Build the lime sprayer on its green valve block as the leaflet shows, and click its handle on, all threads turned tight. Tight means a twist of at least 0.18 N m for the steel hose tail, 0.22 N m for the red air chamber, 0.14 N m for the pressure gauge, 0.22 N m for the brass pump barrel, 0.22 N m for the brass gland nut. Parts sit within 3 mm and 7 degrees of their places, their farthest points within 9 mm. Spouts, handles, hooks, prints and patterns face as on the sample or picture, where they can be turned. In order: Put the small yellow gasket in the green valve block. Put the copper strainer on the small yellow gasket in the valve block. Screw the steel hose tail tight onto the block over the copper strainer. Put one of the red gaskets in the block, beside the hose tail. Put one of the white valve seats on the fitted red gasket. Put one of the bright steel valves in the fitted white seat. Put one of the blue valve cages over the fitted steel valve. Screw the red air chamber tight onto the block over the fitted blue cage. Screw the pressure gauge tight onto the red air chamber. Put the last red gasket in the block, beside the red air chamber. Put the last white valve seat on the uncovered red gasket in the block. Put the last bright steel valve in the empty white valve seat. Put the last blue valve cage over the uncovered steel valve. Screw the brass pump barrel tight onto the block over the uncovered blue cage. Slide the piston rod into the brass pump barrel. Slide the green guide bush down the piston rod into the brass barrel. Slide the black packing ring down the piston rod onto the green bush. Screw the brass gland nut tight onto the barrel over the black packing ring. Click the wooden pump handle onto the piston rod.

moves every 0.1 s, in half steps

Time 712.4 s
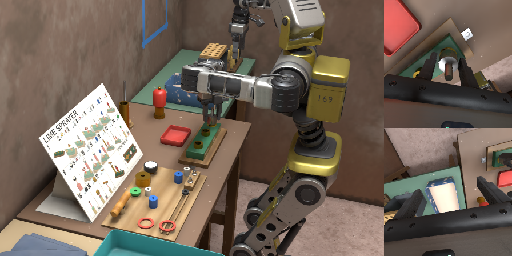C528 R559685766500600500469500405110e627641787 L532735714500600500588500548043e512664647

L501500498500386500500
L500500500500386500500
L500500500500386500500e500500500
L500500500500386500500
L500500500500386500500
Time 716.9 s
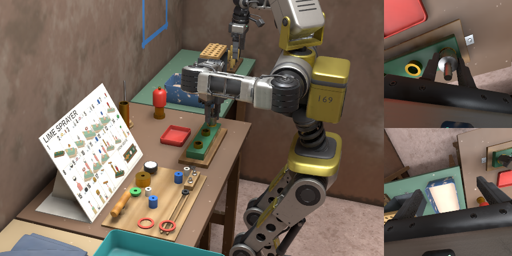C528 R559685766500600500469500405110e627641787 L533735714500600500584500554035e512664647

L500500500500616500500
L500500500500614500500e500492500
L500500500500590500500
L500500500500546500500
hold
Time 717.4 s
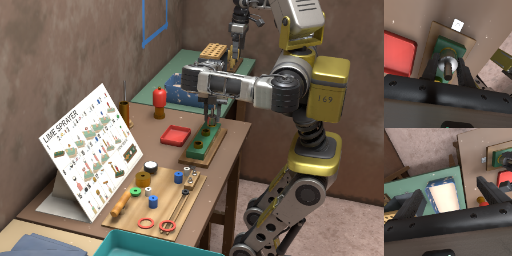C528 R559685766500600500469500405110e627641787 L533735714500600500599500485035e513664647

hold
L500500500500500500510
L500500500500500500508
hold
hold
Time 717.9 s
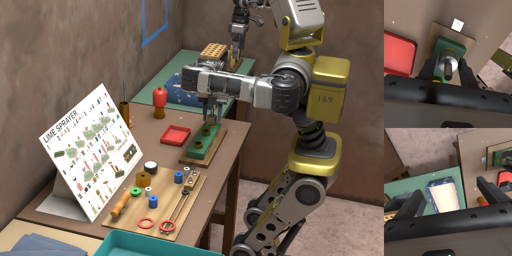C528 R559685766500600500469500405110e627641787 L533735714500600500599500485043e513664647

L500500500500492500500
L500500500500458500500
L500500500500420500500
L500500500500398500500e500500500
L500500500500394500500
